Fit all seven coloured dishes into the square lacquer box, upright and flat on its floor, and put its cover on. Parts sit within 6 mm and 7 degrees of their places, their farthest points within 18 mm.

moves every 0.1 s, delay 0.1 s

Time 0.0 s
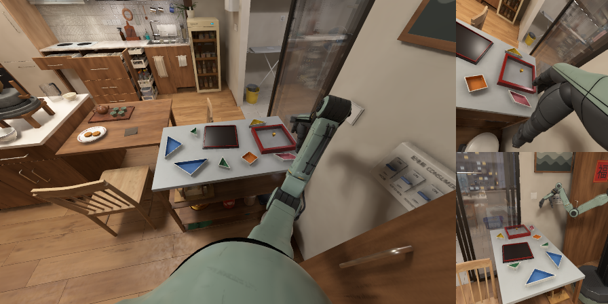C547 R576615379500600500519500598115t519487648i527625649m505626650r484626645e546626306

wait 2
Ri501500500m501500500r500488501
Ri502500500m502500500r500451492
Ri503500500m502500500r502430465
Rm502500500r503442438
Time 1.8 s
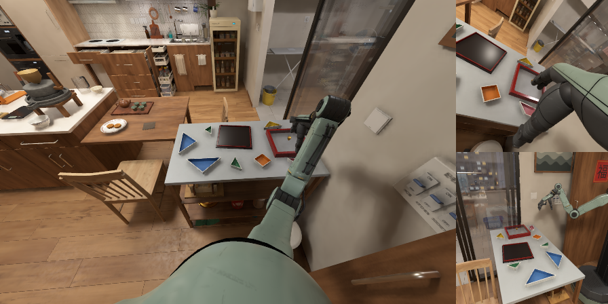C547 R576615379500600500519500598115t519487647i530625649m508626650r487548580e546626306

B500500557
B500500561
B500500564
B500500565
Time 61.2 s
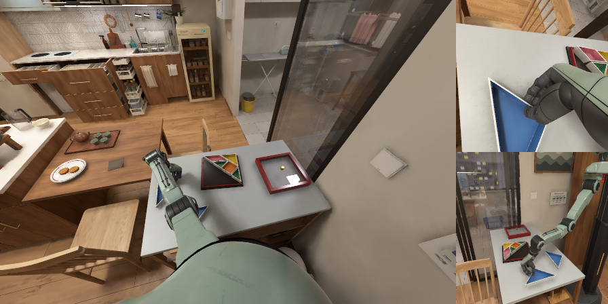C547 R407703380481593469549536579007t519542648i531568650m508569650r487548580e457633301

Rt500498500i500494500m500495500
Rt501500500i500499499m500499499
Rt501509498i499496498m499497498r500500499
Rt502518494i498493496m499493496r500500496
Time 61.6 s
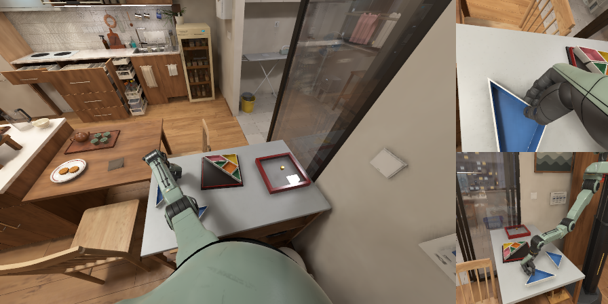C547 R408703380481593469549536579003t520542648i531563650m508565649r487548579e457633301

Rt502523491i498489495m499490495
Rt502521492r500500496
R500499500i497489496r500500497
R500495500r500500497
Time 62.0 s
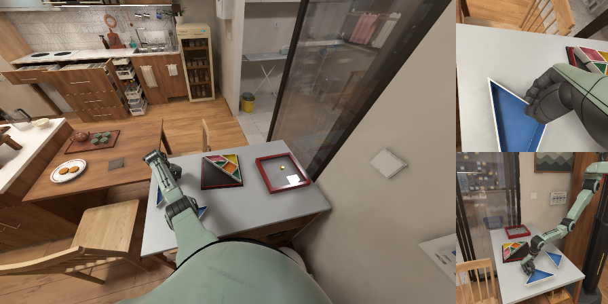C547 R408703380481593469549536580000t520545648i531563649m508563649r487549574e457633300

R500489500r500501497
R500480500r500501497
R501475500
R504475500499498500500i498489495r500501497
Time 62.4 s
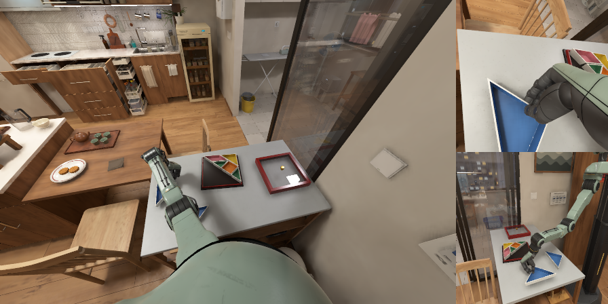C547 R408695380481593470549536580000t519545648i530563650m508563649r487550571e457634300

R508481501499495500500
R514490503499491500500
R521497504499487500500r500502498
R526498506499484501500
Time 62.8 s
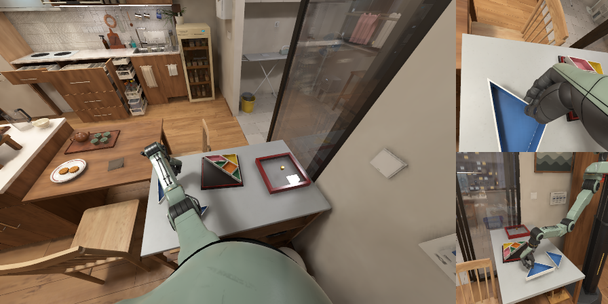C547 R414690381486593467538536585000t519545648i530563649m508563649r487551568e461636300

R529498506500482501500
R531496506500481500500
R531493506500481500500
R530494506499481500500
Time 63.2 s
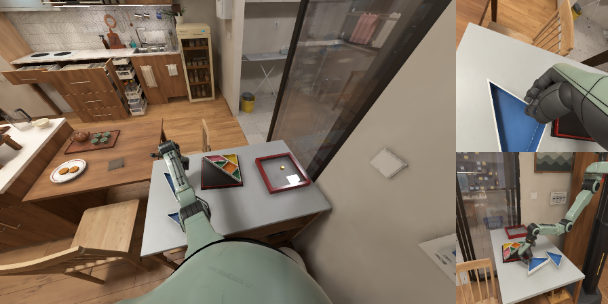C547 R427689383495593464512536592000t519545648i530563649m508563649r487552567e469640300

R530498505499481500500
R530500505500481500500
R530500506500481500500
R530499506499481500500
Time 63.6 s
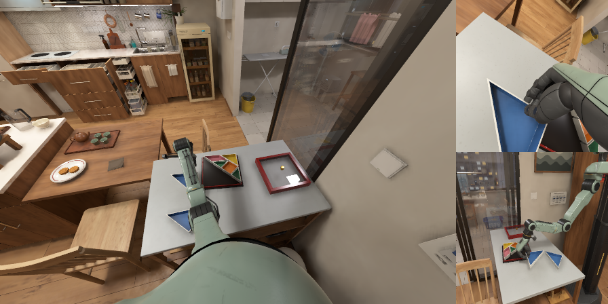C547 R441688386506593464485536592000t519545648i530563649m508563649r487552567e477642301

R530499505499481500500
R530499505500481500500
R530499505500481500500
R530500505499481500500
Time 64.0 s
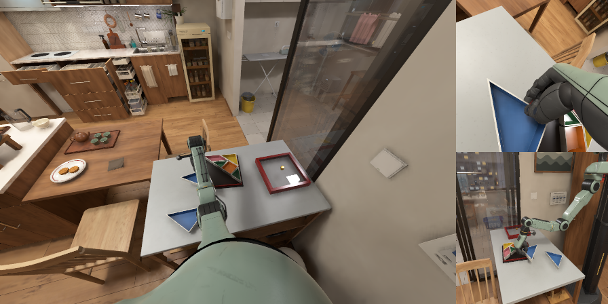C547 R454688388516593468459536584000t519545648i530562649m508563649r487552567e484642302

R530500505499482499500
R530499505500481499500
R529499505500481500500
R525500504499484500500
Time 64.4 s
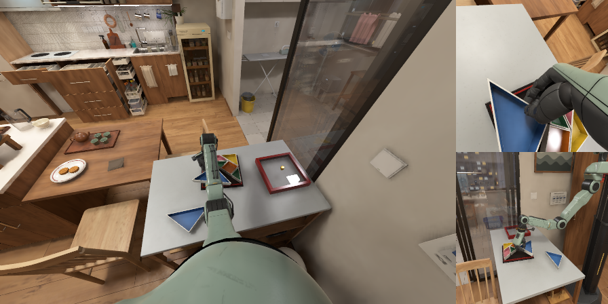C547 R468688391525593474437536569000t519545648i530562649m508563649r487552567e490641305

R520501502499488500500
R513503501500492500500
R508505501500496499500
R503503500500498499500
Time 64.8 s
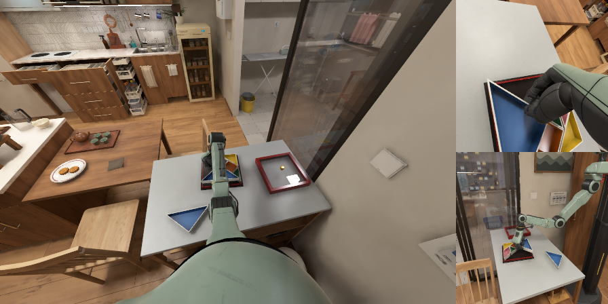C547 R474690392528593477428536559000t519545648i530562649m508563649r487552567e493640307

hold
R500500500
hold
hold
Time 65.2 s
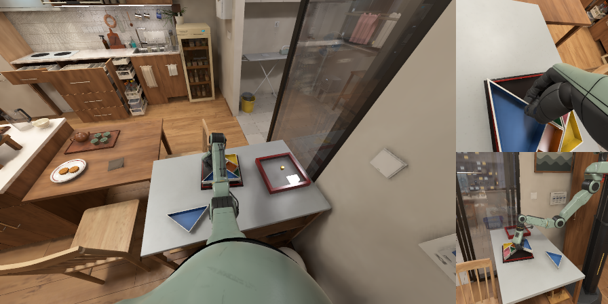C547 R475691392528593477428536559000t519545648i530562649m508563649r487552567e493640307

R499502500499501499500
R498506501498503498500
R499510502498502498500
R500512503
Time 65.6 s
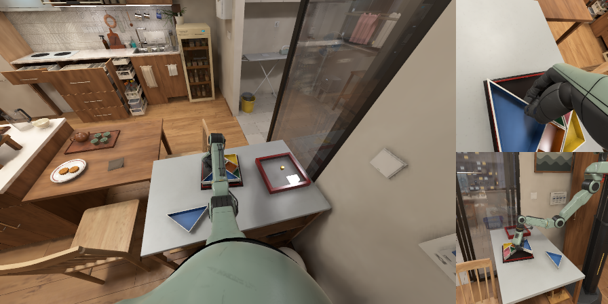C547 R474693392529592474430539560000t519545648i530562649m508563649r487552567e492639308

R501513502
R501513502
R502511500
R504508498t501516495i498492497m500493497
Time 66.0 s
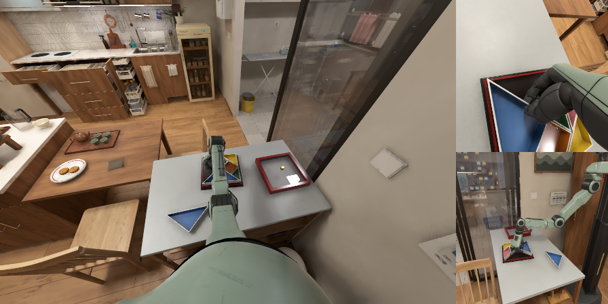C547 R475699393530592474430539560000t519545648i530562649m508563649r487552567e492639308

R504506497t500505498i499497499m500498499
Rt500499500i500501500m500501500
R501500500
R500500500i500501500m500501500
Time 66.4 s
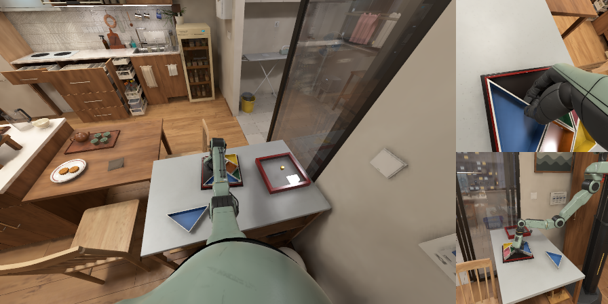C547 R476701392530592474430539560004t519542648i530564650m508565649r487552567e493640307

Rt500500499i500501500m500501500
Rt500498500i500503500m500503500
Rt500496500i500504500m500504500
Rt500497500i500503500
R500499500i500505500m500504500r500498505
R500495500t500501500r500496508
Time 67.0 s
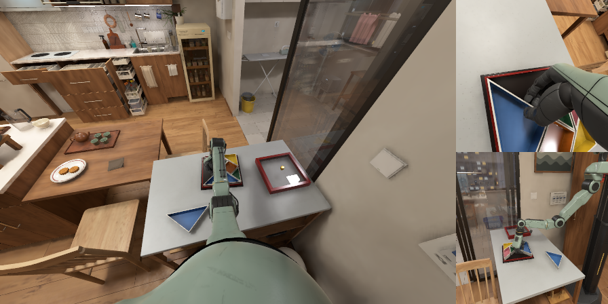C547 R476701392530592474430539560011t519539648i530568649m508569649r487552567e493640307

R500490500m500503501r500497509
R500481500t500501501i500502501r500499507
R500476499
R498482495500502500500r500500503
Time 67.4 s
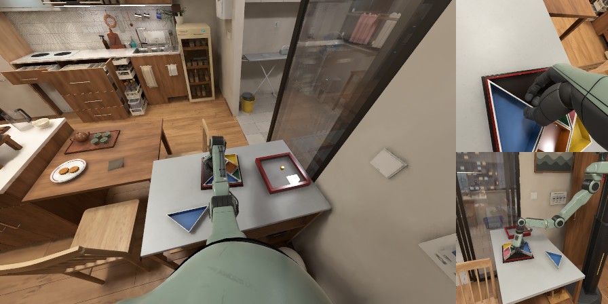C547 R476695392530592475430539560014t519540648i530573650m508572650r487549578e493639308

R494492489500504501500
R488498479501506501500
R483500469501509502500
R479501460502512502500
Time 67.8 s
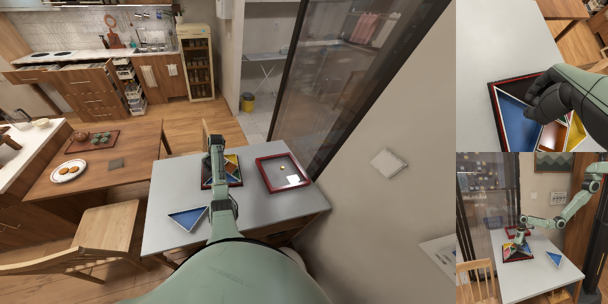C547 R472691385526593474434537566014t519540649i530573650m508572650r487548580e491646299

R476500455502514502500
R474500454502514502500
R474500454502514502500
R474501454501514502500
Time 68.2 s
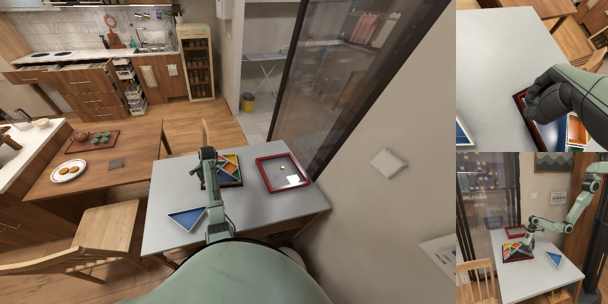C547 R461691366518595474448532579014t519540649i530573650m508572650r487548580e490657280

R474501453501514502500
R475504454502514501500
R476506455502514501500
R479504462502512501500
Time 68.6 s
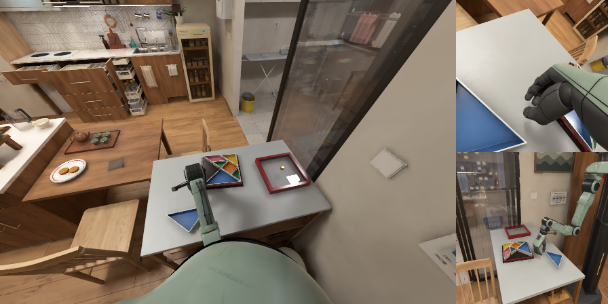C547 R450692346510596474466528590014t519540649i530573650m508572650r487548580e490663261

R483501470501509501500
R488500480500506501500
R493500488500503501500
R497499495500501500500
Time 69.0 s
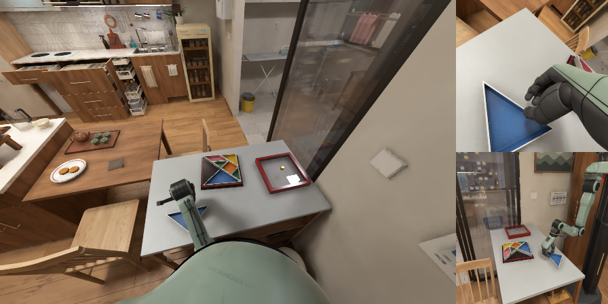C547 R443693334505597476477525594014t519540649i530573650m508572650r487548580e492665253

hold
hold
hold
R501506501
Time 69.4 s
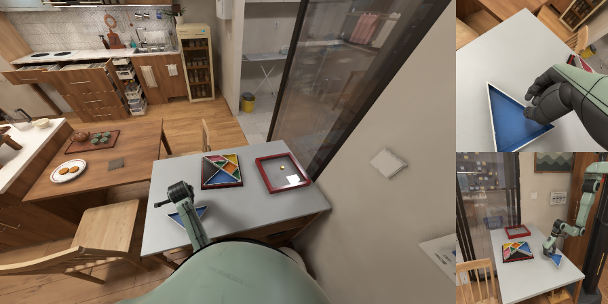C547 R442692333506597476478525594014t519540649i530573650m508572650r487548580e491665253

R501512501
R500516500
R500517500
R500515500
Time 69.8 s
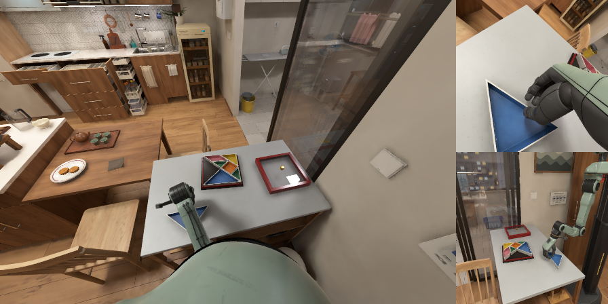C547 R442698334506597475478525594014t519540649i530573650m508572650r487548580e493665252

R500510500t500503500i500497500m500498500
R500506500t500506500i500494500m500495500
R500503500i500493500
Rt500506500i500493500m500495500
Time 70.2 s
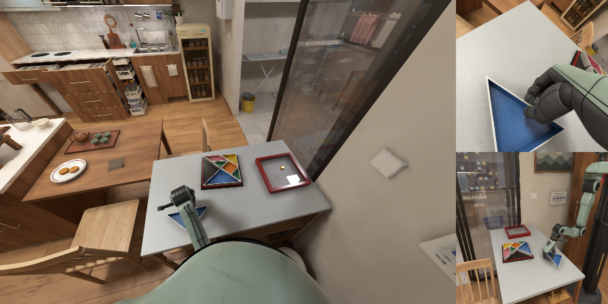C547 R442702334506597475478525594007t519543649i530569651m508569650r487548580e493665251

Rt500500499i500494499m500495500
R500501500i500497499m500495500
Rt501507498i499495498m500499499
Rt502518495i499493497m500497497r500500497
